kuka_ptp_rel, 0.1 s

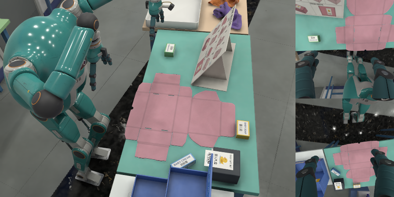R joints 107 62 -48 115 119 -111 -4, 345 -141 365, 0 0 -100, 0 100 0, 126, tips 0 -75 146, 12 74 147, -12 74 147. L joints 108 63 -59 88 -74 112 -36, 481 205 360, 0 0 -100, 0 -100 0, 126, tips 0 75 145, 12 -74 147, -12 -74 147. Torso joints 466. Base. Camera 800 -874 1139, -23 63 -75, 96 28 -6

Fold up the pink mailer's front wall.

SET_base({forward -5.6, left -14.1, turn_left 1.11})
